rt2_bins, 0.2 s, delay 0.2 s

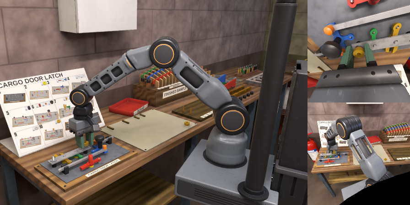R 558 176 56, -2 1 -100, 29 96 0, 30. Base. Camera -83 941 562, 40 -86 -33, -90 -43 3

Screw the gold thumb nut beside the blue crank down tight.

0 128 128 128 128 128 121 255 128 128 128
